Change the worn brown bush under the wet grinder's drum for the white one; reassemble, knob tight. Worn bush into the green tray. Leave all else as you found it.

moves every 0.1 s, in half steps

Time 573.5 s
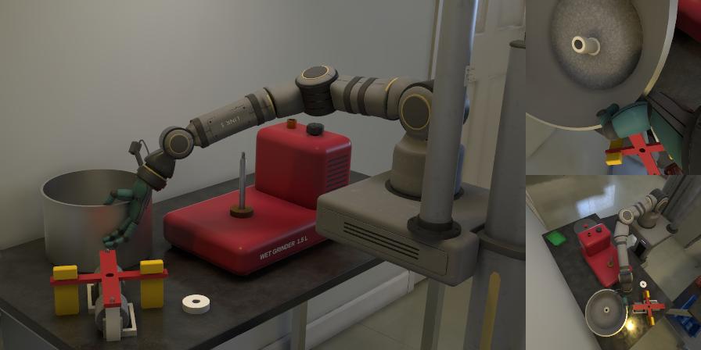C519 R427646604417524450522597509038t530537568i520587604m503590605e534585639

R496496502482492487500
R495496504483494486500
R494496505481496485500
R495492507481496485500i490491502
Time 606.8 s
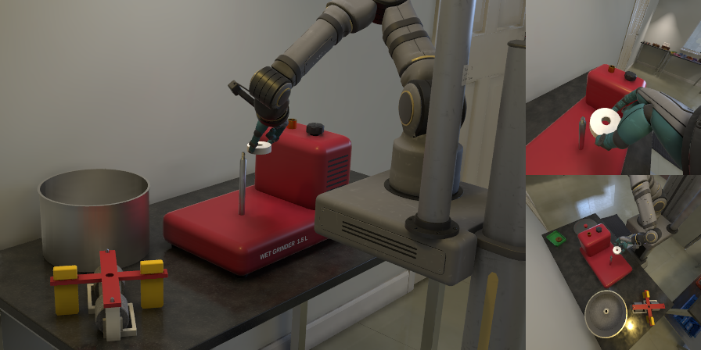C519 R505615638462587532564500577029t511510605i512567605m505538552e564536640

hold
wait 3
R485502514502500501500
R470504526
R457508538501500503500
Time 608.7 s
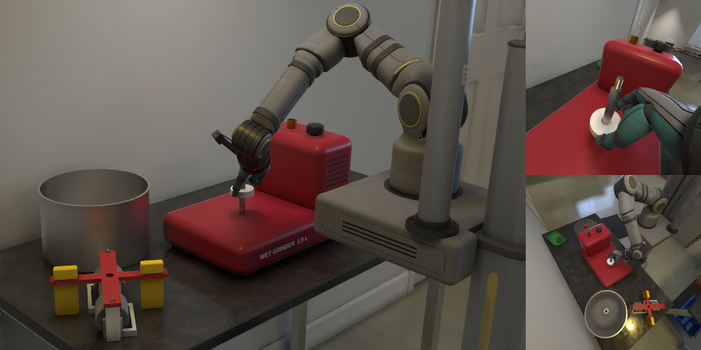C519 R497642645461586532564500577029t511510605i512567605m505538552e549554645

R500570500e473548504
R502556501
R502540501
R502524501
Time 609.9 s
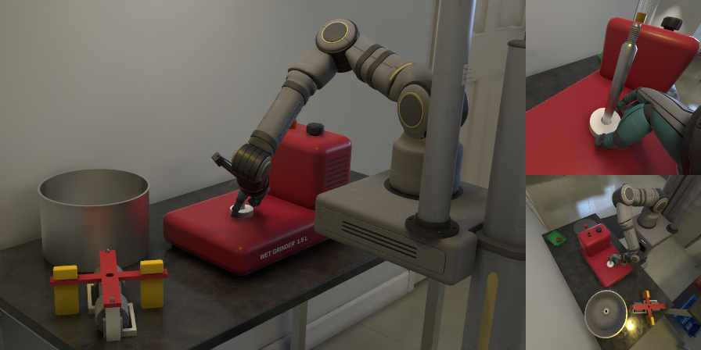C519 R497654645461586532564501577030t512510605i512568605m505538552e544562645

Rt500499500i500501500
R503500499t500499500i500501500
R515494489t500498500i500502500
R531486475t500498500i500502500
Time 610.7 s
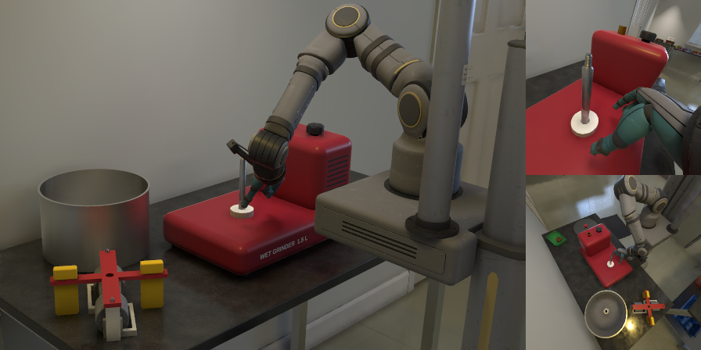C519 R504642637460586530563502577047t512498605i512580605m505536558e548554645

R485376483486504500500m500501504e563430497
R475372487483504500500m500500503e562434491
R468372490482504502500e557444488
R464378489479504502500e547460491
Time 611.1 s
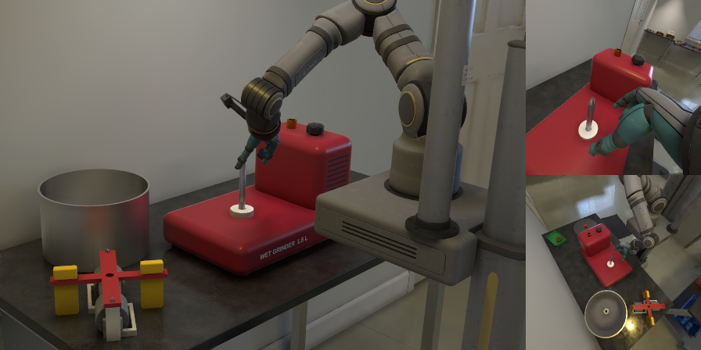C519 R500621635460589522565510575048t513497605i512581605m505536562e559543643

R453406484473504504500e523484499
R437438479465506505500e498508506
R425472475460506509500e479526512
R420492474456506511500e471538514
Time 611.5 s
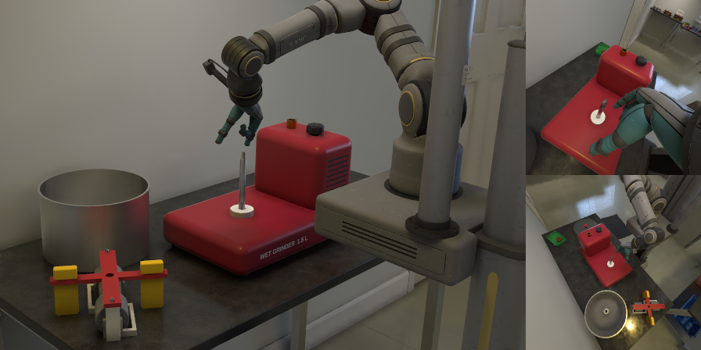C519 R489610630458590505567527569048t513497605i512581605m505536562e561542644

R422504473458506515500e470542516
R422512473457504517500
R422516473460504519500
R423518474459504521500
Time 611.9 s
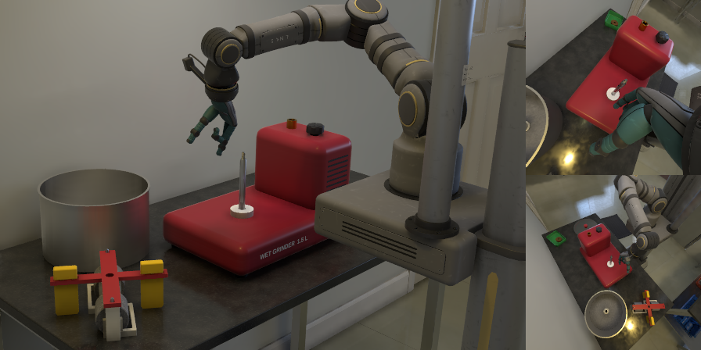C519 R475612625449585485565550557048t513498605i512581605m505536562e555550646

R424516472459506521500
R424516472459506521500
R423516471458506519500
R423518471459504521500
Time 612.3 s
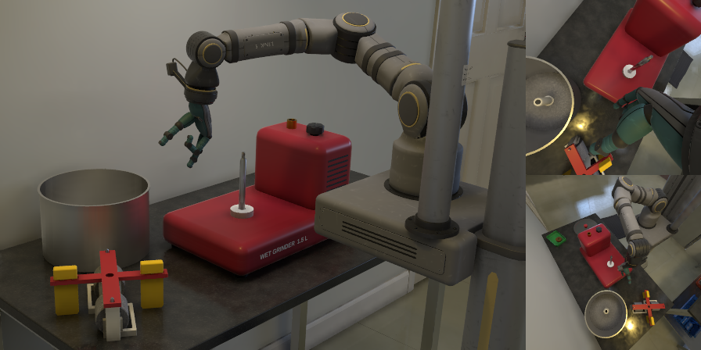C519 R461615619439572467560569540048t513498605i512581605m505536562e550558647

R423518471459504521500
R423518471459504521500
R423518471460506519500
R421520470460506519500
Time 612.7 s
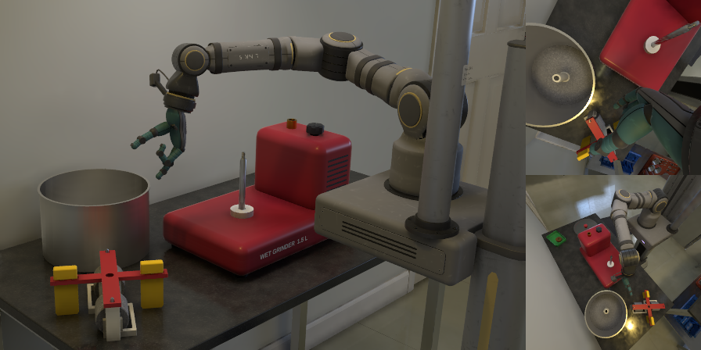C519 R449617614432557454553582523048t513498605i512581605m505536562e544568647

R422520468459506521500
R422520468459504521500
R424522470459504521500
R427526472460506519500
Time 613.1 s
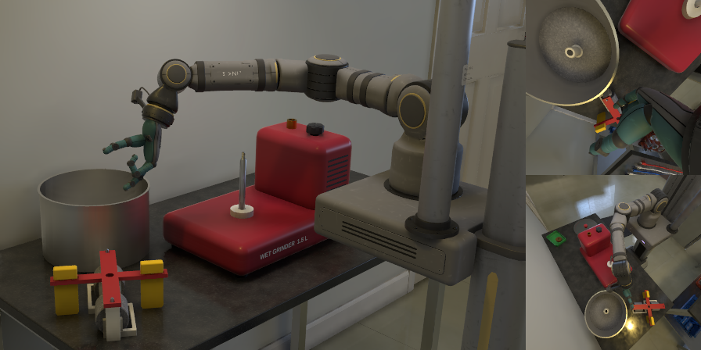C519 R435620608425537445544590501048t513498605i512581605m505536562e538578643

R443532478470506516500
R460534484479504512500
R480524491490502508500
R492512497
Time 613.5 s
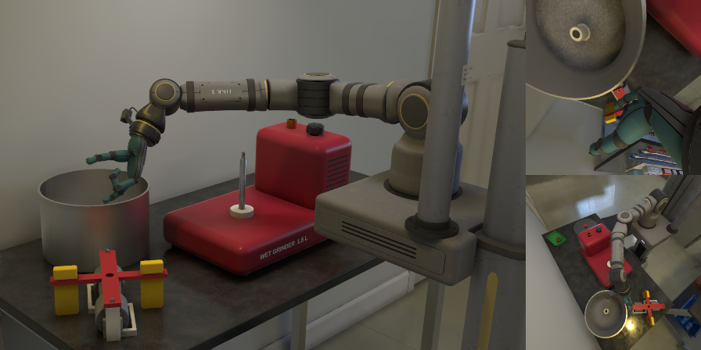C519 R426625604421522442537592485048t513498605i512581605m505536562e533587638

hold
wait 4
Rt504503500i501502499m500500501
Rt527519500i502511497m499502515
Rt546542489i506527488m498523538
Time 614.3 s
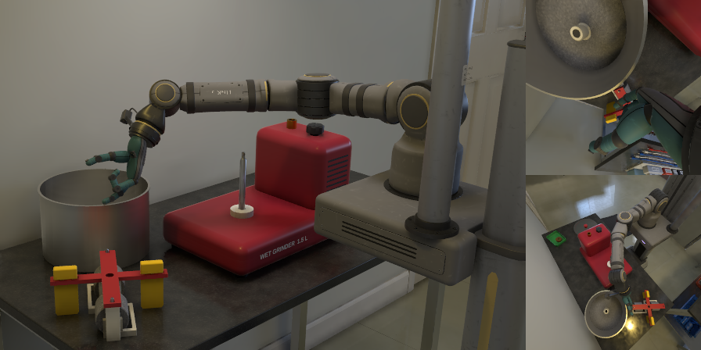C519 R426626604421522442536592485045t519501605i513584604m505536565e533587638

Rt544562473i507534480m498567538
Rt517570460i508526482m499585514
Rt491556465m500573487
Rt485532479i503506494
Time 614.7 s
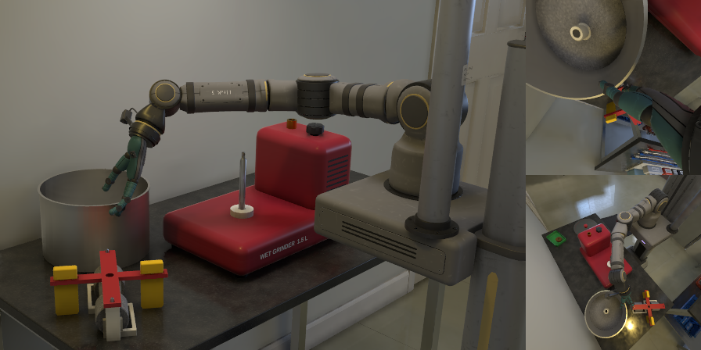C519 R426626604421522442536592485030t561573571i521616586m503615598e533587638

Rt490512492i500500501m501512489
Rt496496504i495482515m500486509
Rt493482511i492454524m499444517
Rt484470511i493432519m501416492
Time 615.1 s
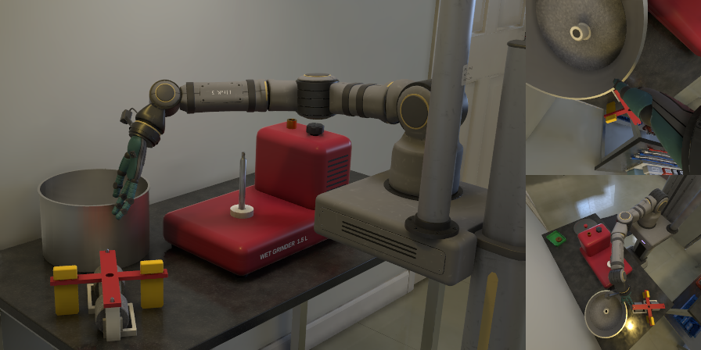C519 R426626604421522442536592485013t549580569i517602598m503609599e533587638

Rt474462502i497441508m502427464
Rt475469495i500465499
Rt482478493
Rt492490496i500496499m500499493
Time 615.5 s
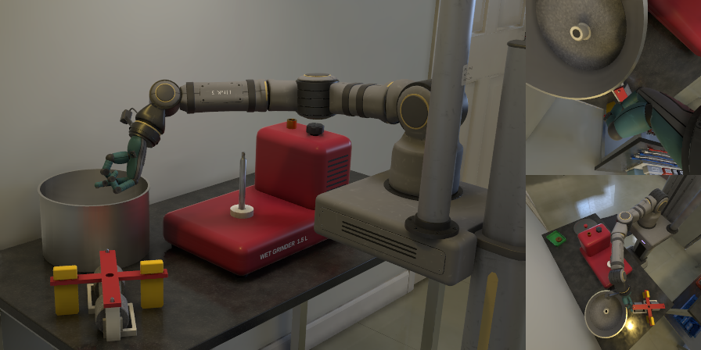C519 R426626604421522442536592485000t523542572i514545606m505537565e533587638

Rt495496497i500497499m500500497
Rt507498499i503509502m500497505
Rt507498500m499503509
Ri502509502m499505511
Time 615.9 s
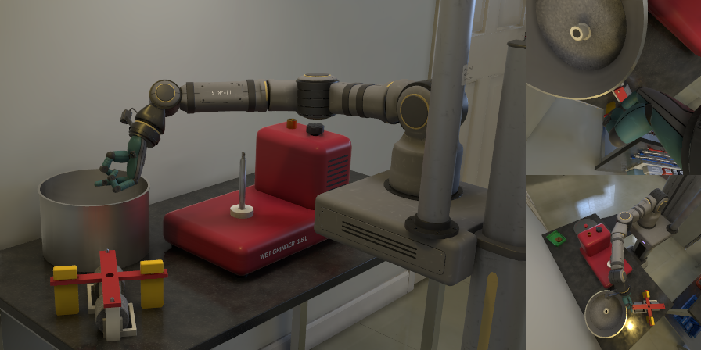C519 R426626604421522442536592485000t524537569i516546606m505535568e533587638

Rt506500499i501509502m499507512
Ri500509501m500508511
Ri500509501m500509511
Ri500509501m500511510
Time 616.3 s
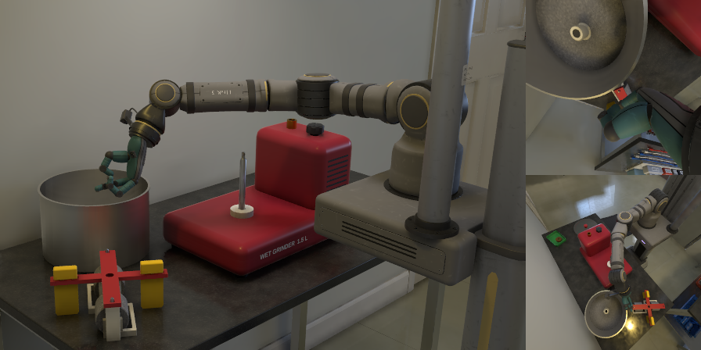C519 R426626604421522442536592485000t530537568i517553608m504545582e533587638

Ri500509501m500512509
Ri500509500m500513508
Ri500509500m500515507
Ri500509500m499515506
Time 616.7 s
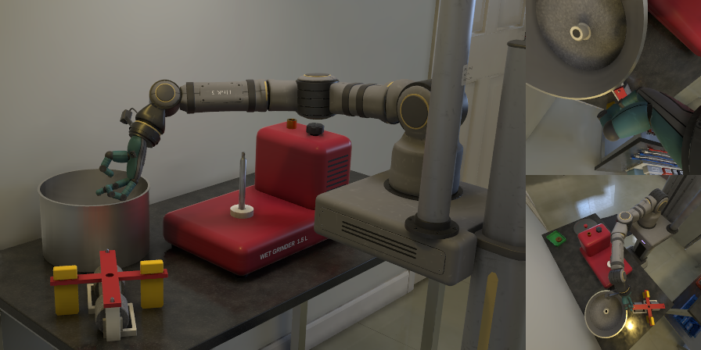C519 R426626604421522442536592485011t530537568i517561609m504560593e533587638

Ri501509500m499512505
Ri501509499m500509504
Ri501509499m500507504
R502508501i500509498m500506503
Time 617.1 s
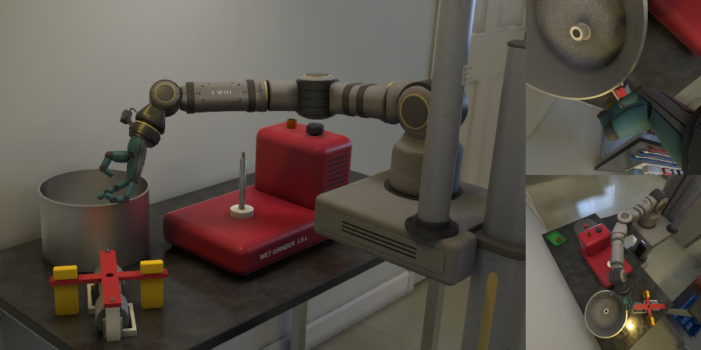C519 R426626604421522442536592485022t530537568i517570608m504573599e533587638

R501526503i500509498m500506503
R501548503i500509498m500506503
R499568504i500509498m500505503
R502576504499500502500i500509498m500506502
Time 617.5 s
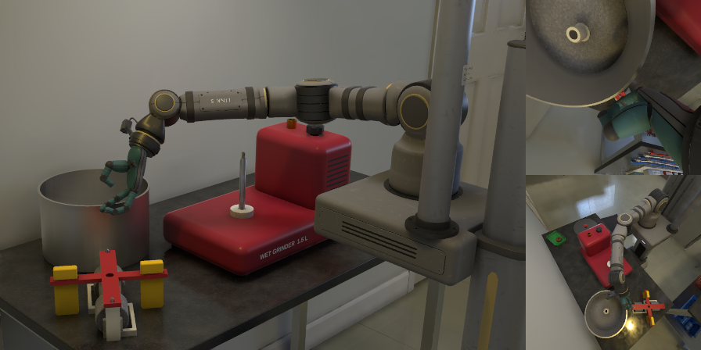C519 R426632605421522442536592485029t530537568i517577607m504581603e533590637

R502574504i501509498m500506502
R501562503i501508497m500506502
R501550503m500506501
R501540503505500503500
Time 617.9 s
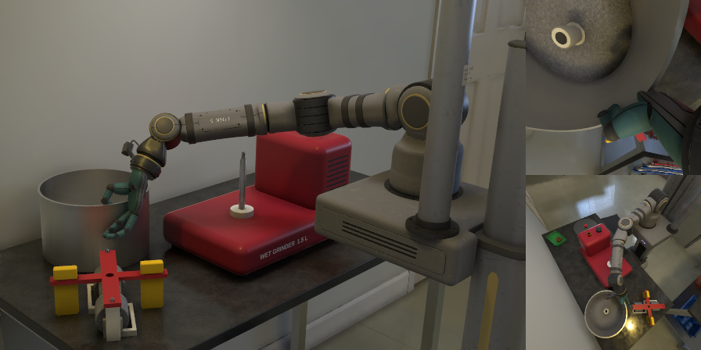C519 R426644605421521443536592485036t530537568i518585606m504588605e533596634

R502526501512500508500
R500514500518498512500i500504499
R502508497523498513500
R503508495523498516500
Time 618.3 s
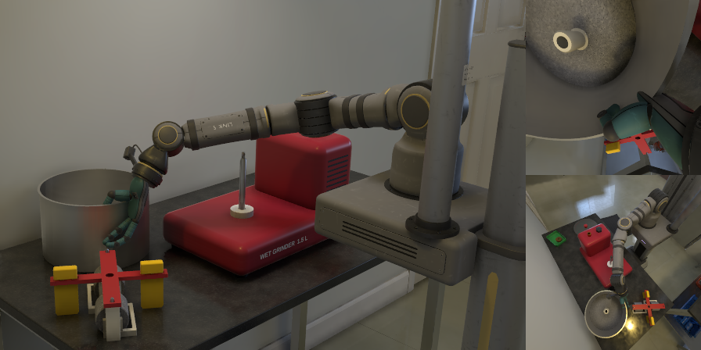C519 R426647605420523445531595494038t530537568i518586605m504590605e534596636

R505506493523500516500i500500499e515494520
R505506493523502516500i500504498
R505508493523504516500i500506497
R505508493522506518500i500501499
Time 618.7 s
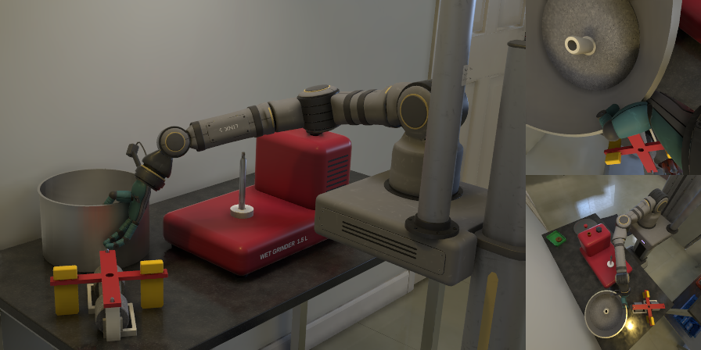C519 R427648605418524448524597507040t531536568i518588604m504590605e535593639

R505508493522506518500i500494501
R505506493522506518500t498501500i501491502
R503506495525506517500t496501500i502495501
R503506495526506518500t494501500i503500500
